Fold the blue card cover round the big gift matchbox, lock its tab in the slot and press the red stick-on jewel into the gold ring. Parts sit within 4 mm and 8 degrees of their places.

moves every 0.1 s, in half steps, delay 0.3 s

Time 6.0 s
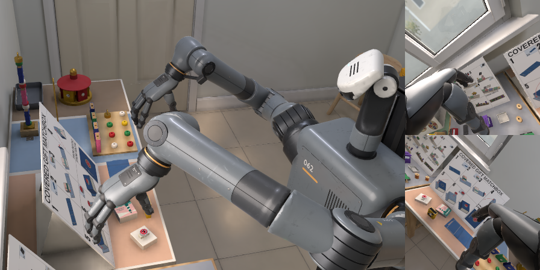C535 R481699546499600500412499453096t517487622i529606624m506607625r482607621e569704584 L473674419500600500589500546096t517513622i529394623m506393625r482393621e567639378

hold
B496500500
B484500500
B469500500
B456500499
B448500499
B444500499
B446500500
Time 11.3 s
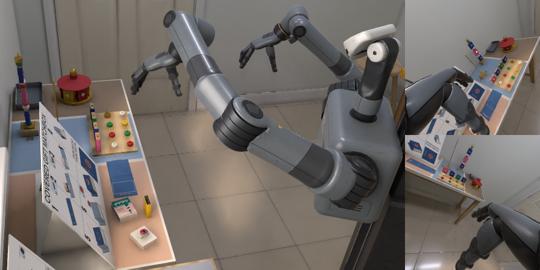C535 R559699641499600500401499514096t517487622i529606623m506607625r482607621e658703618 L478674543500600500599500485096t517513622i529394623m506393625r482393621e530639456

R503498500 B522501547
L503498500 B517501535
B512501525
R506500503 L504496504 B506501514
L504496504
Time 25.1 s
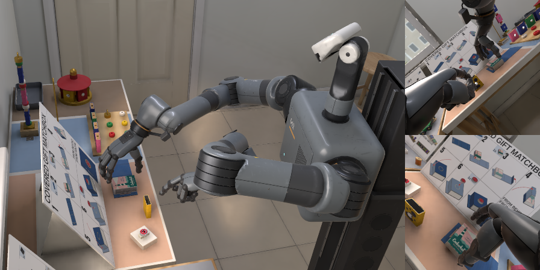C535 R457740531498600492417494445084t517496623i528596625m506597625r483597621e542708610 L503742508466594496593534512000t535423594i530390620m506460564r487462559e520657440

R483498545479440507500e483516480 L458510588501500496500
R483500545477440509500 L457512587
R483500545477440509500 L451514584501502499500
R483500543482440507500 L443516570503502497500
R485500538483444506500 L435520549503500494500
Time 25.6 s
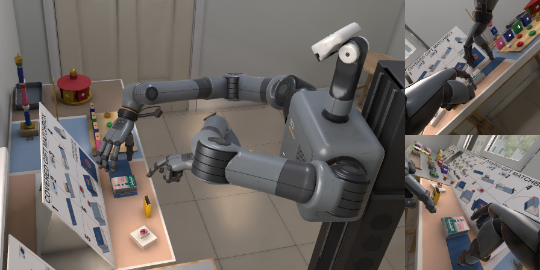C535 R452740543500596473459475412084t517496623i528596625m506597625r483597621e543706612 L492746532470595495595530512000t535423594i530390620m506460564r487462559e519664457

R488500533483450506500 L438520529e504534518
R492500526487460504500 L448516516503502497500
R496500513496476501500 L472510506
R500502503500492500500
R503500500
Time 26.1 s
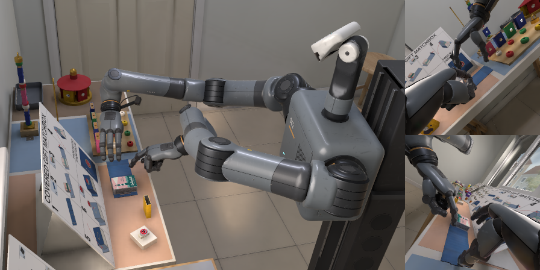C535 R448739554511590458509457410084t517496623i528596625m506597625r483597621e527704597 L476751546474596496596526512000t535423594i530390620m506460564r487462559e521673469

hold
hold
Rt500499500i500502500m500494499r500499500
Rt500496500i501505500m500473492r501483498
Rt500493499i501507499m500453472r504455482
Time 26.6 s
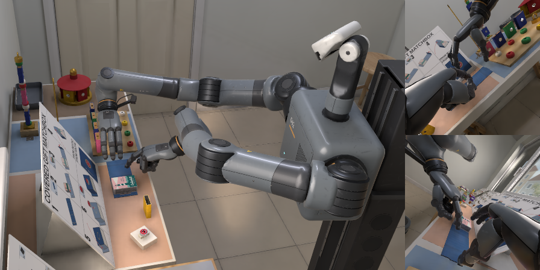C535 R448739555513590457515456412084t517496623i528596625m506597625r483597621e522701592 L474752547474597497596526511000t535423594i530390620m506460564r487462559e521675470

Rt500493499i501506499m500456456r504447459
Rt500495499r502463453
hold
Rm500498493
Rm500499495r500499494
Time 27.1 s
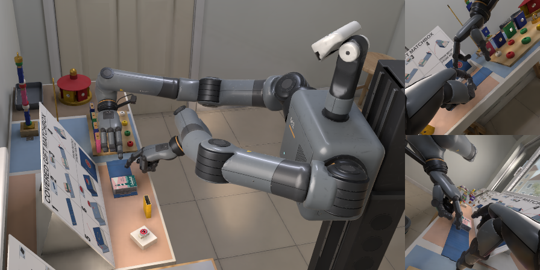C535 R448740555513590458515456411071t517489622i529605624m506547590r487546593e522701592 L474752547474597497596526511000t535423594i530390620m506460564r487462559e521675470

Rt500503501i500498501m500500496r500500495 L500500500
R500502500t500508501i499492501 L496508501500498500500
R503506500t500512501i499489501 L493516501
R503510500t500507500 L496520501
R500512500t500505500i500496500 L499516499
